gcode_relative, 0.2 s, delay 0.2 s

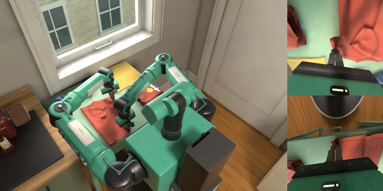R 394 -26 793, -1 -11 -99, 1 99 -11, 5. L 618 -79 830, 0 -11 -99, 32 94 -11, 4. Base. Camera -249 412 1912, 51 -44 -74, -65 -76 1

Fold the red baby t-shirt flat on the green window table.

T1 G91 G1 X0.0 Y7.7 Z2.3 A-4.0 B0.1 C0.0 S6.0
T2 G91 G1 X0.1 Y22.3 Z9.5 A-4.0 B1.6 C6.1 S0.0
